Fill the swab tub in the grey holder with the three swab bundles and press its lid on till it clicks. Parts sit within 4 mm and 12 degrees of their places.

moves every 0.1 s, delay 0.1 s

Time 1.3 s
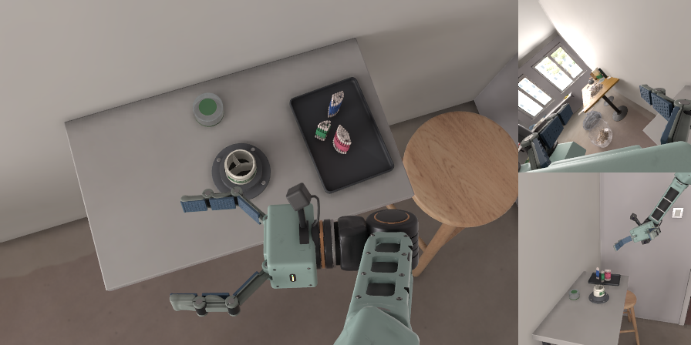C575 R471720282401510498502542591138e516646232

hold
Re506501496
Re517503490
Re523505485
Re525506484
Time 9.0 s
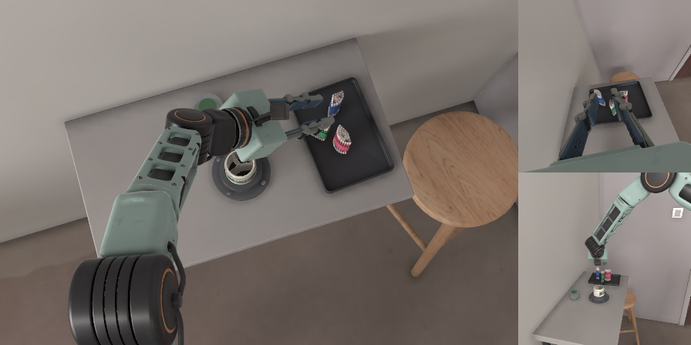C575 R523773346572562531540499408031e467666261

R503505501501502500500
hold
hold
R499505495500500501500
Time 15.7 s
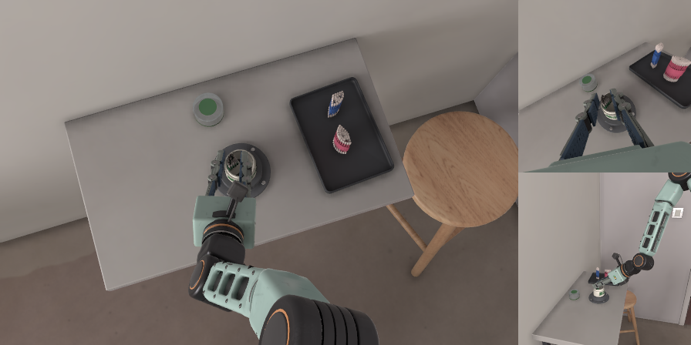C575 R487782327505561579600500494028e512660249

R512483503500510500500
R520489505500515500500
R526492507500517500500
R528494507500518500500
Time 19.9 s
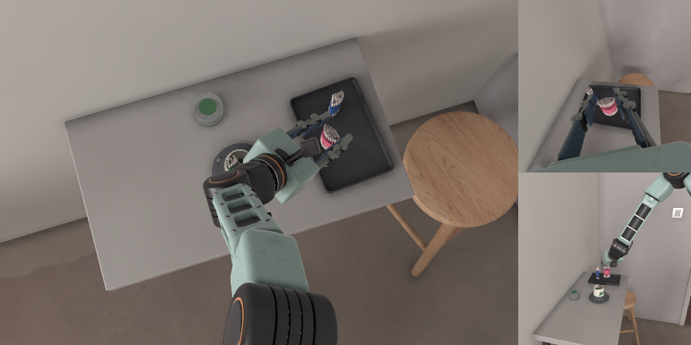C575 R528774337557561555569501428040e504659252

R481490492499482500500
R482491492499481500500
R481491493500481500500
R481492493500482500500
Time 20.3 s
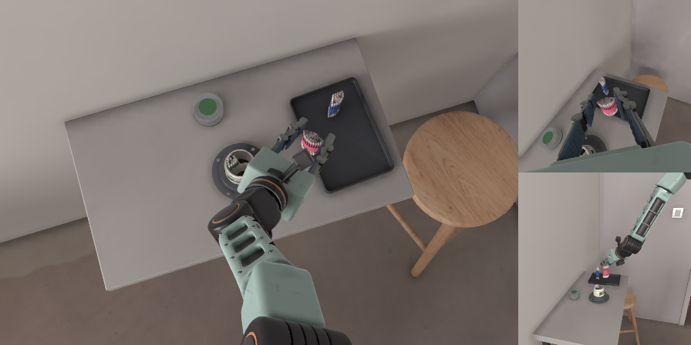C575 R520770334540561569587500450040e508652244

R481492493500482500500
R482492493500481500500
R482492494500481500500
R481493494500481500500
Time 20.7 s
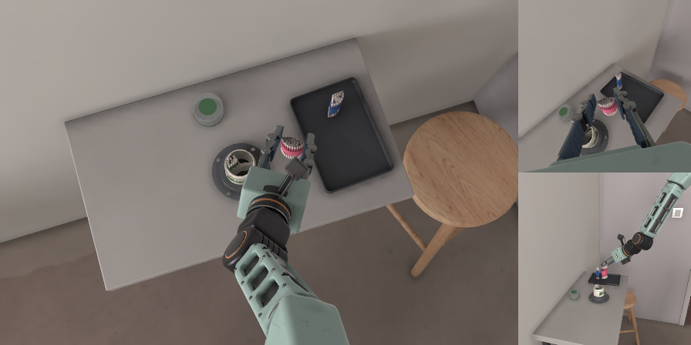C575 R512766331519561577597500476040e514648236

R481493494500481500500
R481493494500481500500e530505478
R481494494500481501500
R480495494500481501500
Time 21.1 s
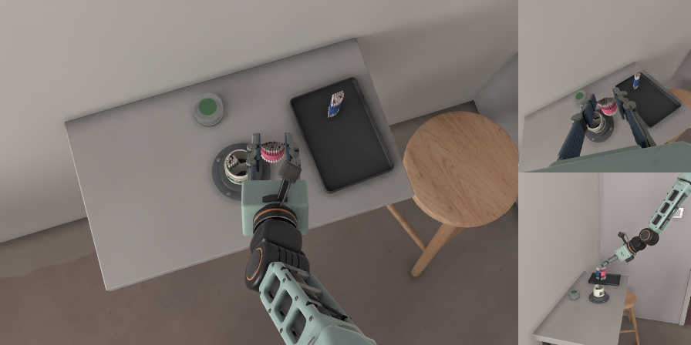C575 R503763329497561579600499504040e523647227

R481496494500482500500
R483498495501484500500
R486501497501488501500
R490504497500492501500
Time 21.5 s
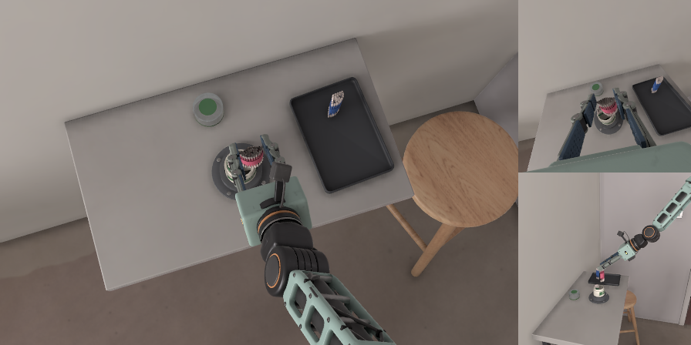C575 R494761326475561575595500532040e538655219

R493504498500496500500
hold
hold
hold
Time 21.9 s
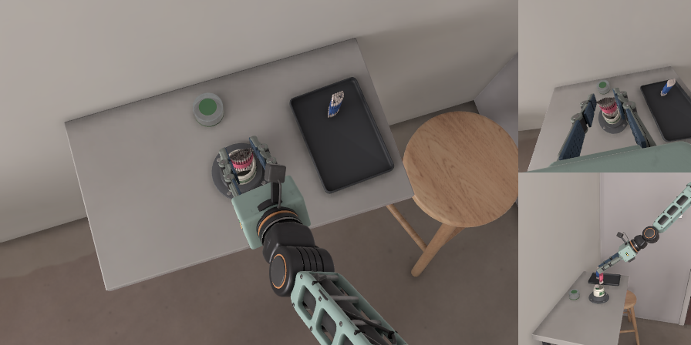C575 R492762325470561574593500537040e539657219

R499507499
R497514499500501500500
R497517500
R499518500
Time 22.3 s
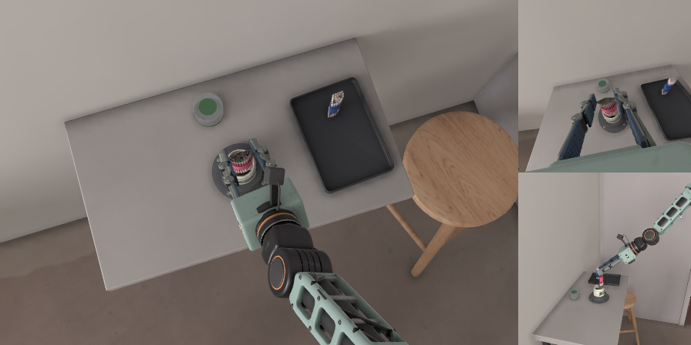C575 R491766325471561574593500537040e540659222

R500518500
R501518500
R500518499e502512510
R500517500e502511510
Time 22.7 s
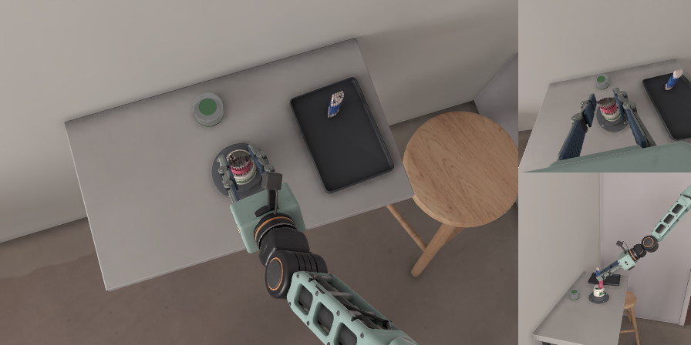C575 R491773325471561574593500536040e542664225

R500517500e502512509
R500515500e502511508
R500509500
R500503500
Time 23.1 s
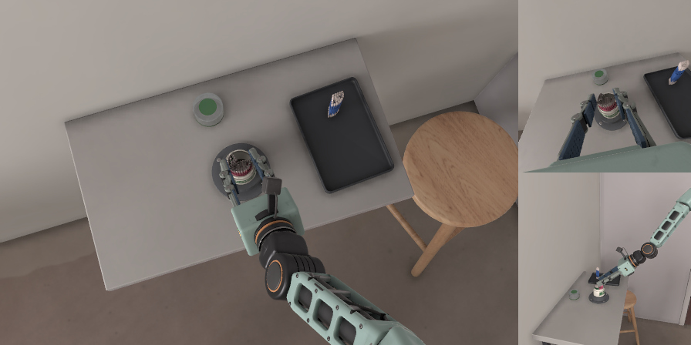C575 R491781325471561574593500536040e543669229

hold
hold
R500500500500500500510
R500500500500500500509
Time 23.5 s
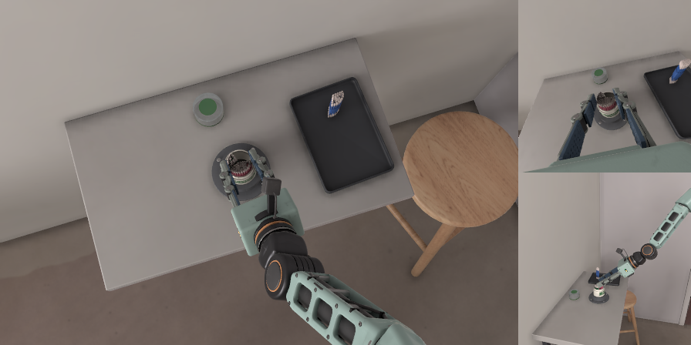C575 R491781325471561574593500536040e543669230

hold
hold
hold
hold
R504493502500503501482
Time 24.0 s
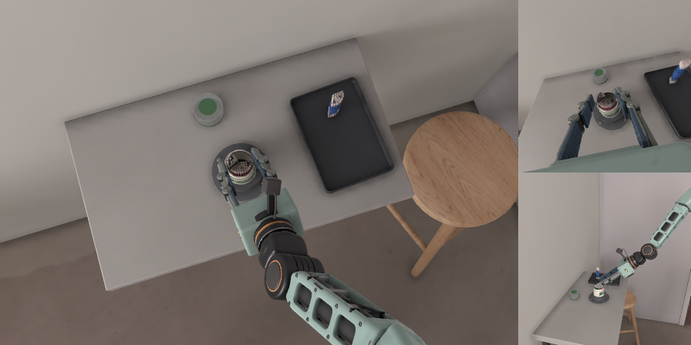C575 R491781325471561574593500536050e543669230

R508486506500506501500
R511487509500511500500
R513492512500515500500
R516495513501518500500
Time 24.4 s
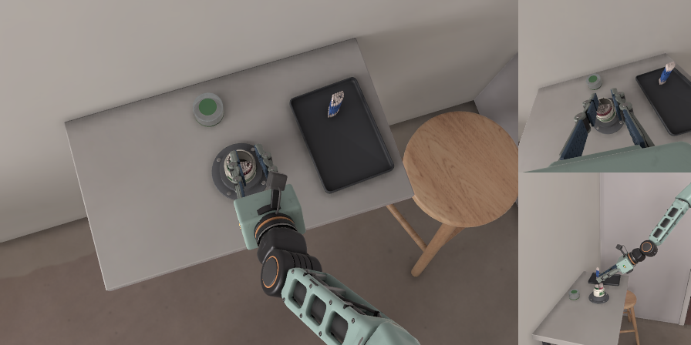C575 R495777329482561577598501522032e536663232

R518496514501519499500
R518497514500519499500
R518497515500520500500
R517498514500520500500
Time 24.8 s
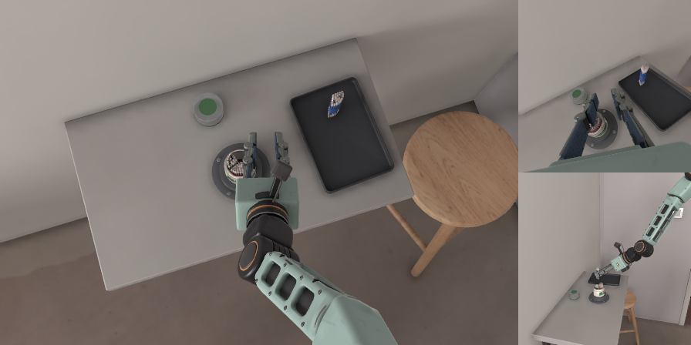C575 R503775334503560580600500496032e528659237

R517498514501519499500
R517499514500519499500e473499518
R518500515500520500500e473502519
R518499516501520500500
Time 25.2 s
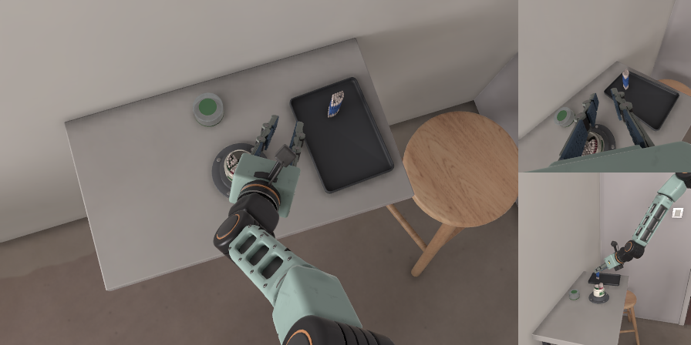C575 R512775341529560575593500464032e514659247

R518500515500519499500
R518501515500519499500
R518501515500519500500
R518502515501520500500
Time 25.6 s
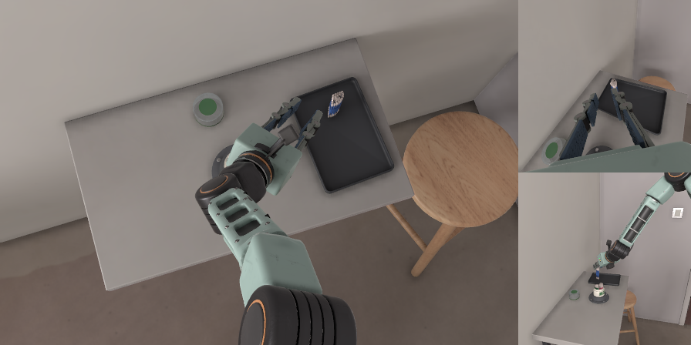C575 R519775347547559565581500442032e508662253

R518502515501519500500
R517504514500518499500
R516504513500517499500
R513506510500512500500
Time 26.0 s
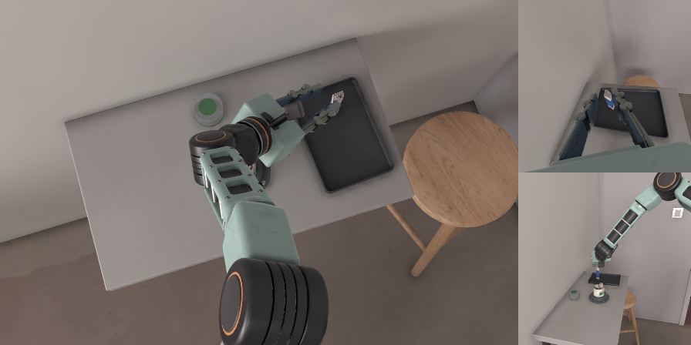C575 R526776353564559549561500421032e503670260

R510507507501508500500
R506505504
hold
hold
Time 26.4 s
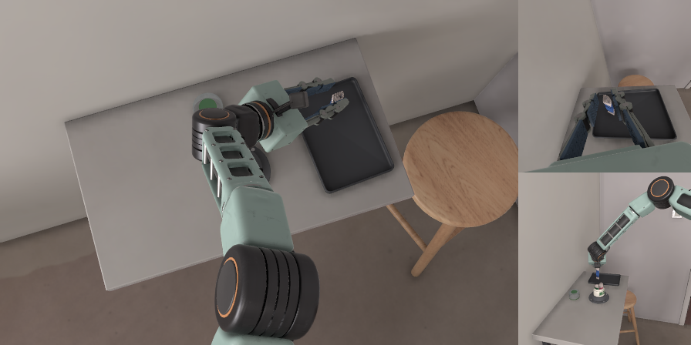C575 R530779356569559543553500415032e501678265

hold
R502506501
R504512502500501501500
R505514502
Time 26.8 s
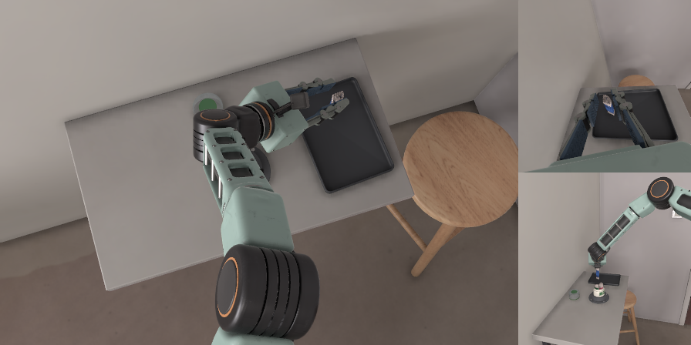C575 R530781356568559543553500415032e501678265

R504511502
R502507501
hold
hold
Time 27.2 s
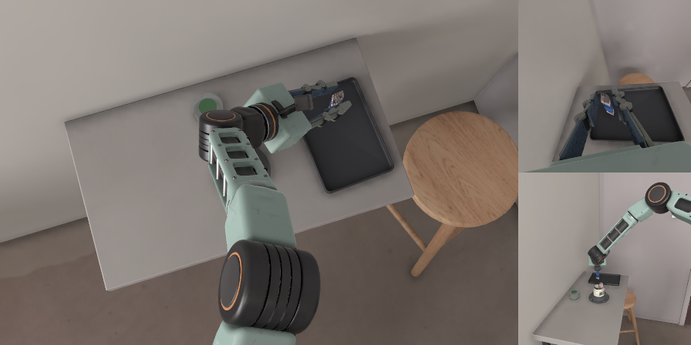C575 R532785357568559542552501415032e502682266

R500500500500500500485
hold
hold
hold
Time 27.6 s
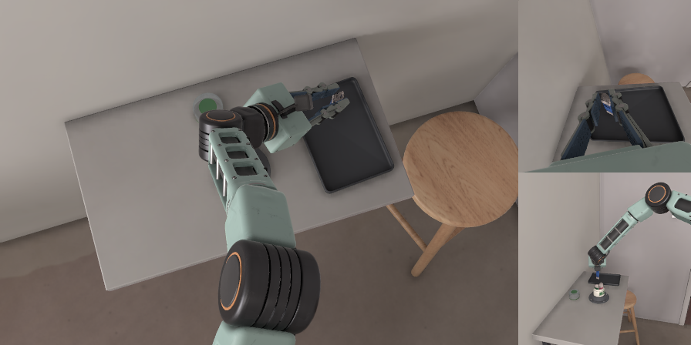C575 R532785357568559542552501415020e502682266

hold
R500500500500500500495
hold
hold
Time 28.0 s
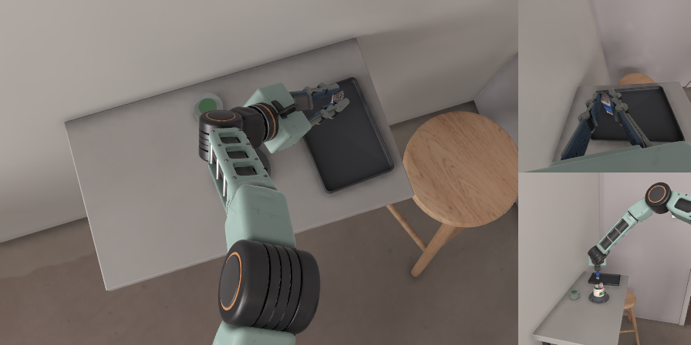C575 R532785357568559542552501415020e502682266

R499490499500497500500
R498482498500494500500
R495481496500489500500
R491486493500485500500
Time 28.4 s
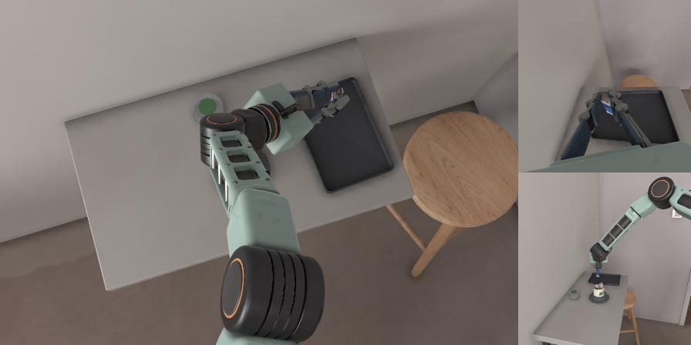C575 R531780356566559547558501418020e503678264

R488489490500483500500
R487490490499481500500
R487491490499481500500
R487491489499481500500
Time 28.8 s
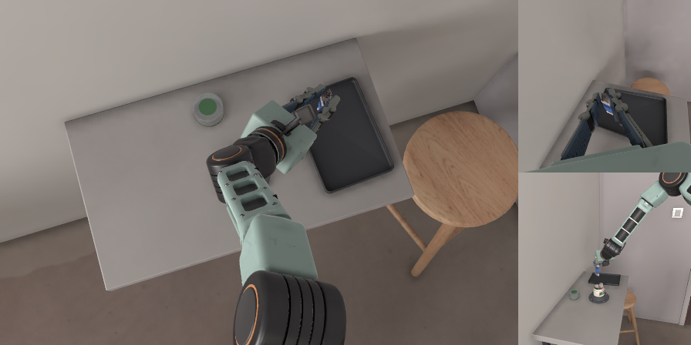C575 R526774352551559563578500437020e507666257

R487491489500481500500
R487492490500481500500
R486493490499481500500
R486492490500481500500
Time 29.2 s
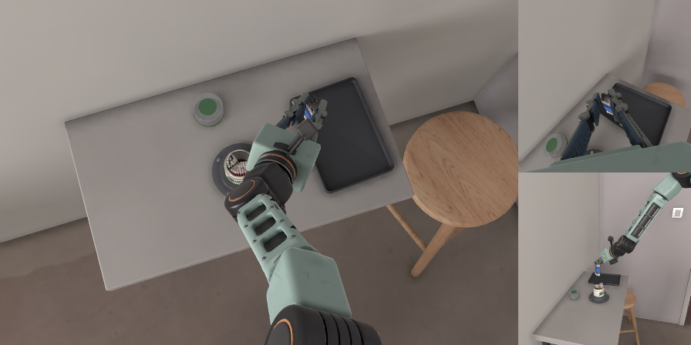C575 R520771348531559575592500462020e513659248

R487492489500481500500
R487493490500481500500
R487493490500480500500
R486494491500480500500
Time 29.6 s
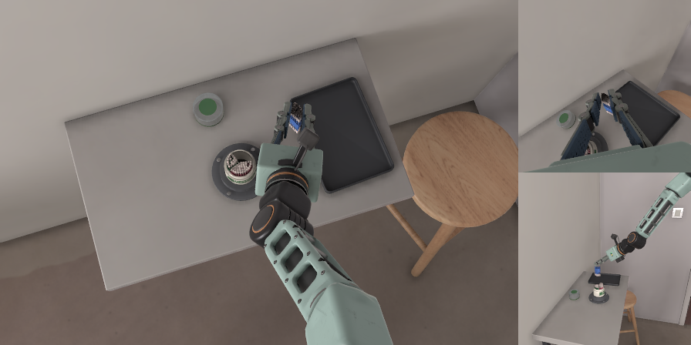C575 R514767343509559580599499490020e523656238

R486494491500480500500
R486494491500480500500
R487494490500481500500
R487494491500481501500
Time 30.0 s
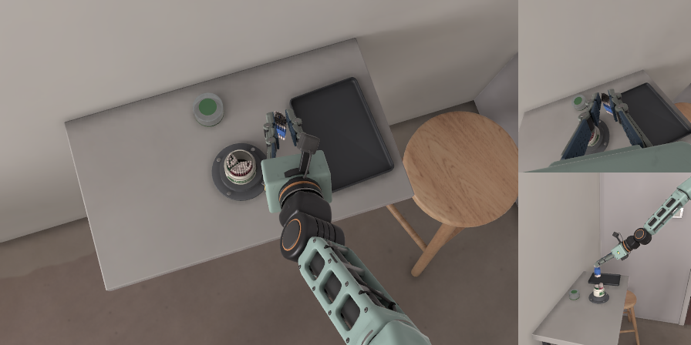C575 R507764339485560579598499519020e536659227

R487494491501481501500
R487495491501480500500
R486496491500480500500
R486496492500481500500
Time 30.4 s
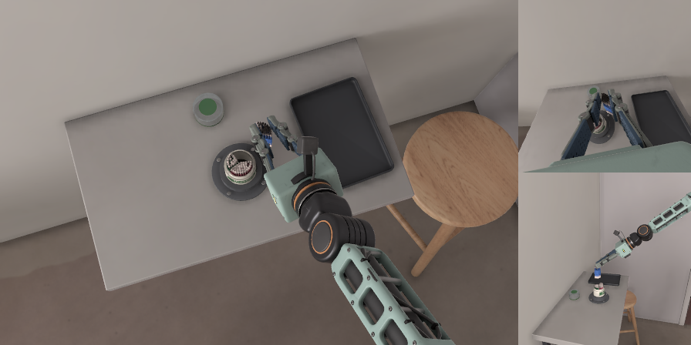C575 R501762335463560571588499547020e551670217

R486497492500482501500
R487499492500484501500e516537495
R489502493500488500500
R490505494501492500500
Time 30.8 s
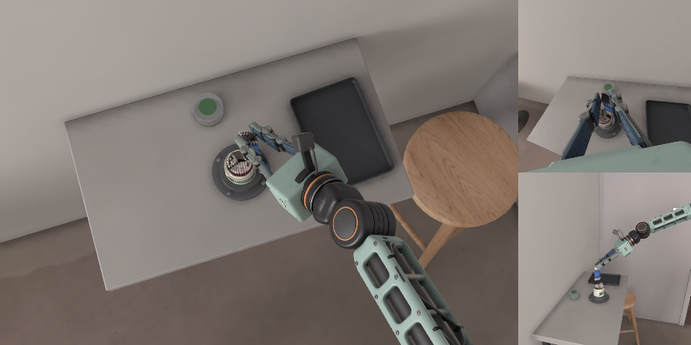C575 R495761331446559559573499568020e559686212

hold
R498501499500498501500
hold
R500501500500500500500
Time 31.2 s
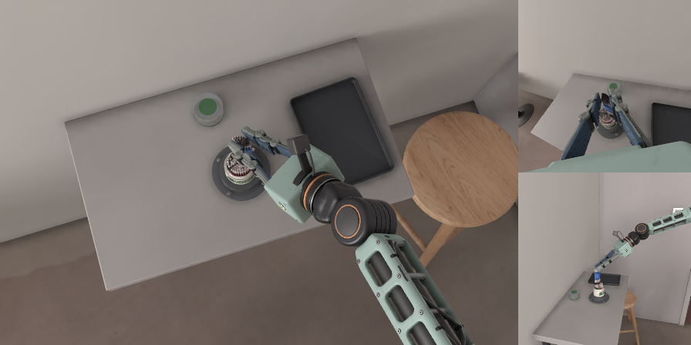C575 R493762330442559556569499572020e561691212

hold
R500500500
R500501500
R499506500499499499500
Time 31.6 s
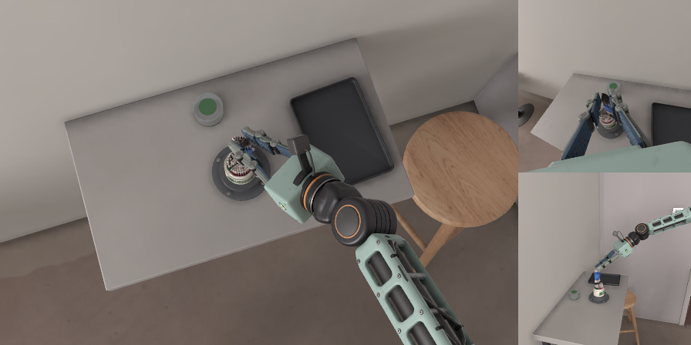C575 R493762330442559557569499572020e561691212

R498513500
R498517500500499500500
R499517500
R500517500
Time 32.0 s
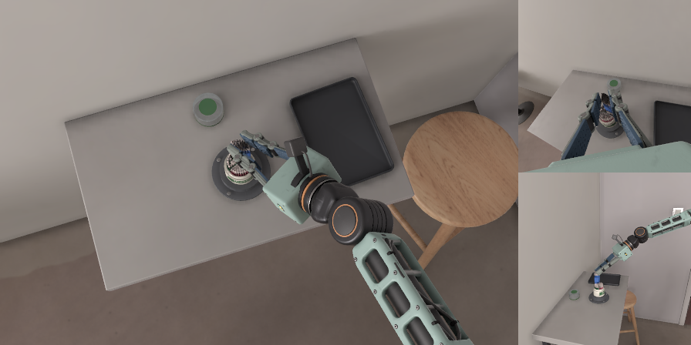C575 R492768330442559555568499573020e561693214

R500517500
R500517500
R500517500
R500516500
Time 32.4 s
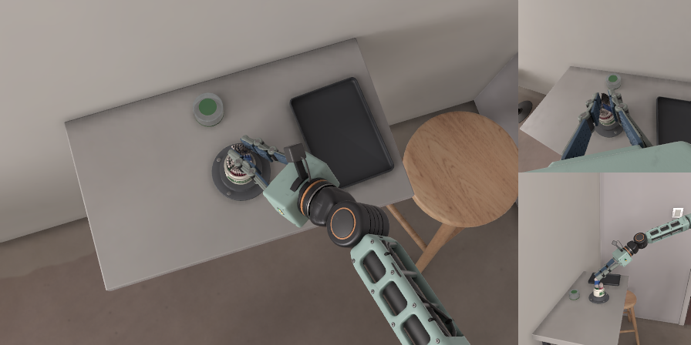C575 R493775330442559556568498573020e562698215

R500514500
R500508499
hold
R500500500
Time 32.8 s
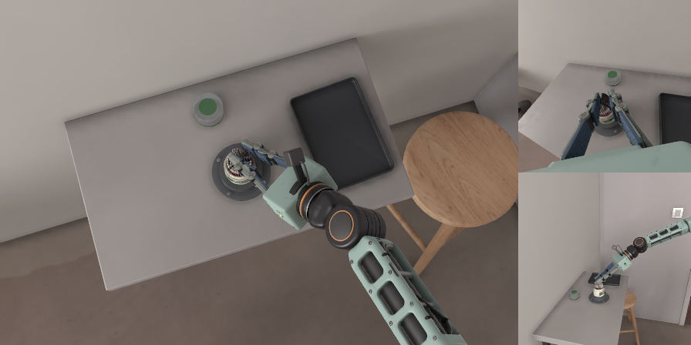C575 R493780330442559556568499573020e562702216

hold
hold
R500500500500500500510
R500500500500500500509
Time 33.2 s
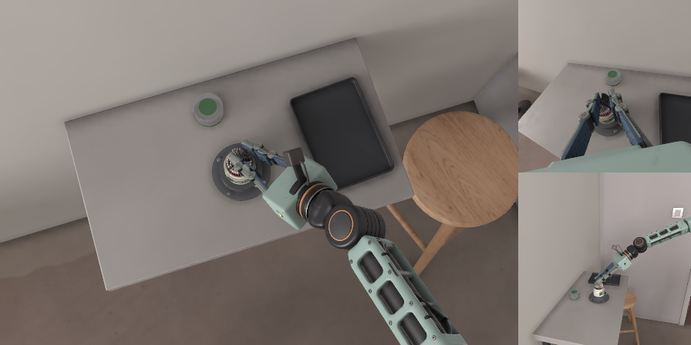C575 R492780330442559556568499573020e562702216

hold
hold
hold
hold
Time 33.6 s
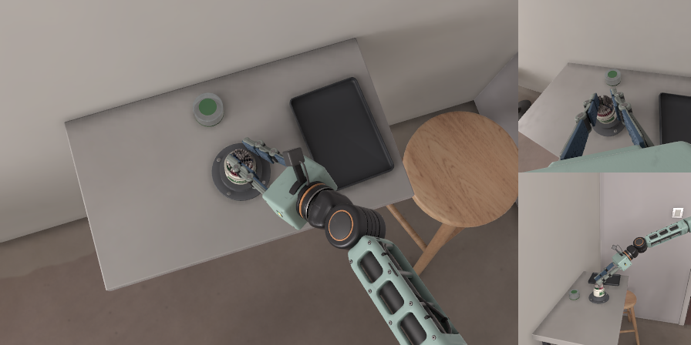C575 R492780330442559556568499573029e562702216

R496498507500503500540
R490497514500506500540
R484501521499510500540
R481507526499515500533
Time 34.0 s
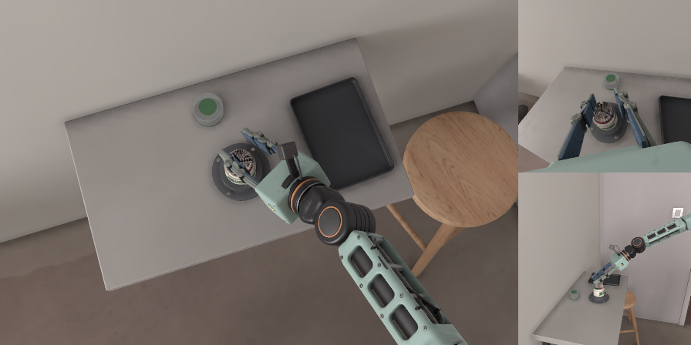C575 R490779334445559559573499569049e560699220

R478510529499518499500
R479512529499519499500
R481512529500518500500e444470550
R483513526500516500500e446480543
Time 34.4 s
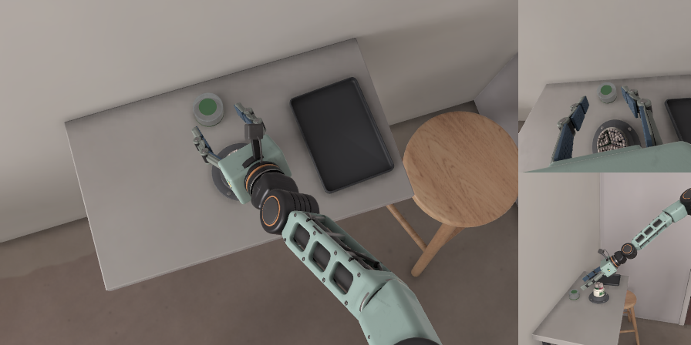C575 R481784347462561570588500548076e544684239

R487512520500512499500e457490532
R492511514500508499500
R496507507
hold
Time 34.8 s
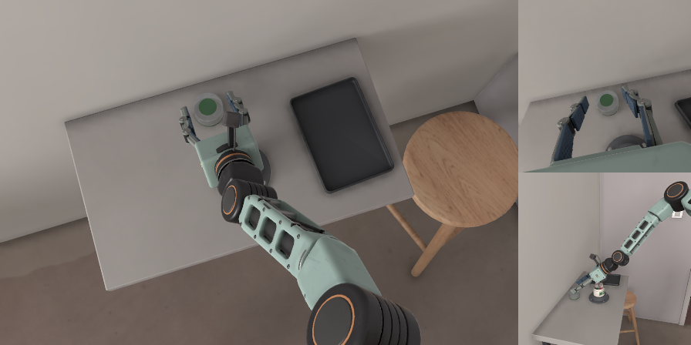C575 R476790354473561575594500533076e527680254

hold
hold
R500501502494501498500
R499501504488501496500
R497500505485500496500
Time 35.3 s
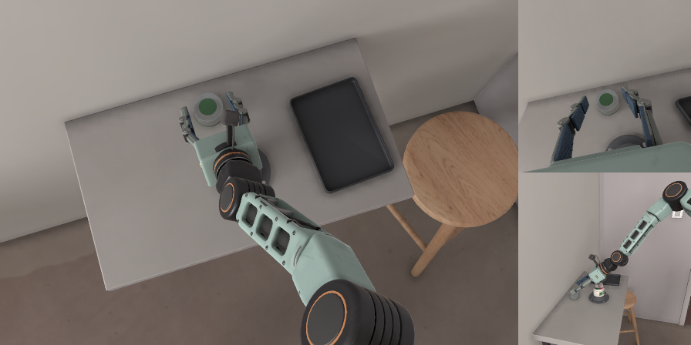C575 R476790355475563573595500533076e523679255

R499501506485500496500
R499507506490500497500
R498515505495500498500
R499518504
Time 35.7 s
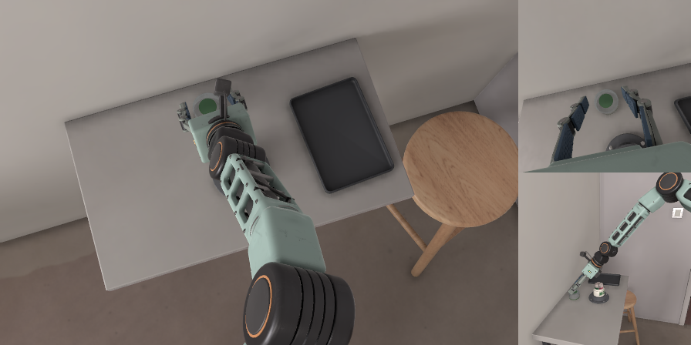C575 R475791358478577559594502533076e508672260

R499514504
R499508502
hold
R500500500
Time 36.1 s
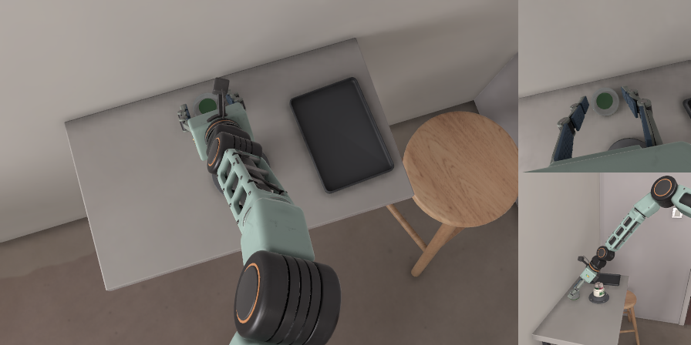C575 R474798359479579558594501533076e506677263

hold
R500500500500500500477
hold
hold
hold
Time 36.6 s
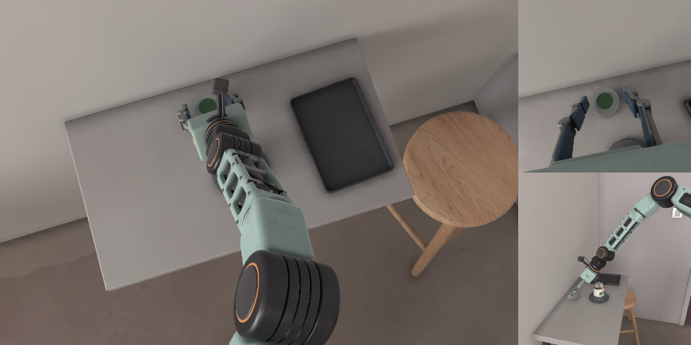C575 R474798359479578558594501533070e506677263

hold
hold
hold
hold
R500491499
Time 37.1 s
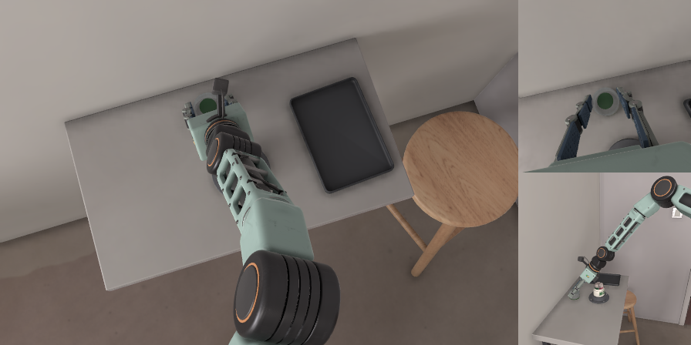C575 R474798359479578558594501533055e506677263

R501480498
R504469494
R507464488
R511463478
